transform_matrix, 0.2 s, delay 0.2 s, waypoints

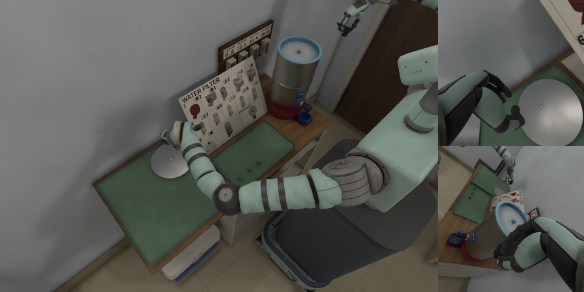R 430 -369 1222, 0 0 -100, 46 89 0, 25, tips 13 19 104, 18 57 106, 4 56 105. L 609 418 961, 0 0 -100, -97 -23 0, 10, tips 15 -23 90, 15 -56 91, 5 -36 62. Base. Camera 31 680 1870, 41 -37 -83, -67 -75 0
right matrix: -0.887 0.461 -0.003 0.430 0.461 0.887 0.003 -0.369 0.005 0.001 -1.000 1.222; gripper: 0.025; thumb: 0.013 0.019 0.104; index: 0.018 0.057 0.106; middle: 0.004 0.056 0.105
left matrix: 0.227 -0.974 -0.004 0.609 -0.974 -0.227 -0.002 0.418 0.001 0.004 -1.000 0.961; gripper: 0.010; thumb: 0.015 -0.023 0.090; index: 0.015 -0.056 0.091; middle: 0.005 -0.036 0.062
base: 0.000 0.000 0.000

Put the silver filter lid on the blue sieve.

right matrix: -0.887 0.461 -0.004 0.430 0.461 0.887 0.005 -0.369 0.006 0.003 -1.000 1.222; gripper: 0.009; thumb: 0.012 0.031 0.102; index: 0.018 0.050 0.104; middle: 0.004 0.051 0.104
left matrix: 0.228 -0.974 0.003 0.634 -0.974 -0.228 0.003 0.423 -0.002 -0.004 -1.000 0.884; thumb: 0.014 -0.023 0.090
